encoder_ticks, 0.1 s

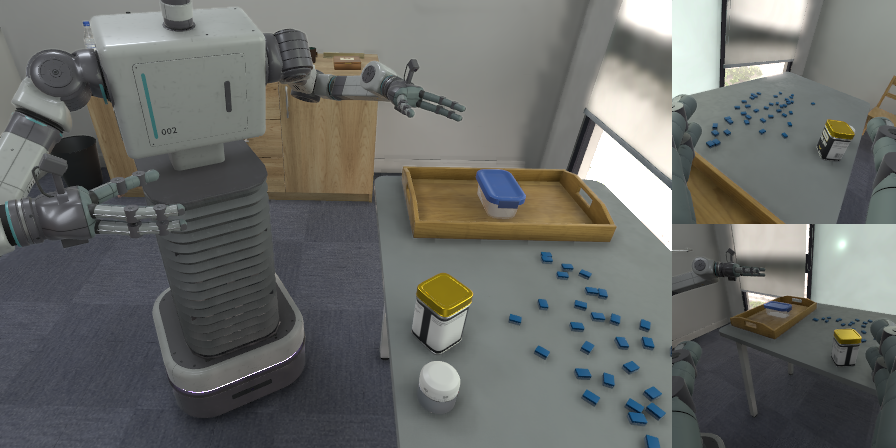R joints 46 38 -7 107 125 -81 41, 575 -149 1067, -7 99 -7, 100 8 2, 126, tips 0 -75 146, 12 74 147, -12 74 147. L joints -47 24 63 142 -87 20 -110, 425 467 1045, 100 2 -7, 3 -99 17, 126, tips 0 75 145, 12 -74 147, -12 -74 147. Torso joints 167. Camera 1168 -178 1383, -73 39 -56, 47 89 1
2571,2475,1971,3261,3472,1132,2510,126,0,-75,146,12,74,147,-12,74,147,1513,2317,2770,3663,1059,2274,798,126,0,75,145,12,-74,147,-12,-74,147,167

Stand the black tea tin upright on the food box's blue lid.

2572,2474,1970,3261,3471,1132,2511,126,0,-75,146,12,74,147,-12,74,147,1529,2375,2722,3635,940,2237,899,126,0,75,145,12,-74,147,-12,-74,147,167
